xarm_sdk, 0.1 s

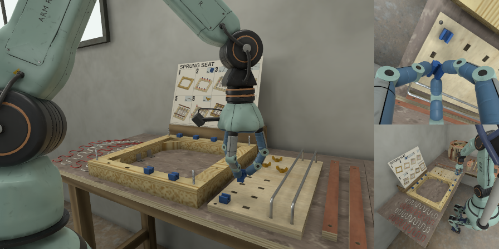R 267 -274 87, 0 0 -100, 100 0 0, 19, tips 0 -16 145, 16 8 145, -16 9 145. Base. Camera -200 -458 283, 81 56 -18, 56 -83 -4
arm.set_servo_cartesian([266.7, -274.2, 87.3, -180.0, 0.3, 89.8])
arm.set_gripper_position(113)
arm.move_thumb(0.0, -16.5, 145.0)
arm.move_index(15.8, 8.2, 145.0)
arm.move_middle(-15.8, 8.6, 145.0)
base.move(0.0, 0.0, 0.0)

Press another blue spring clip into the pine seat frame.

arm.set_servo_cartesian([264.4, -226.0, 103.0, -179.7, 0.0, 89.8])
arm.set_gripper_position(25)
arm.move_thumb(0.0, -5.0, 139.2)
arm.move_index(-0.8, -0.2, 136.0)
arm.move_middle(0.8, 0.1, 136.0)
base.move(0.2, 0.0, 0.0)
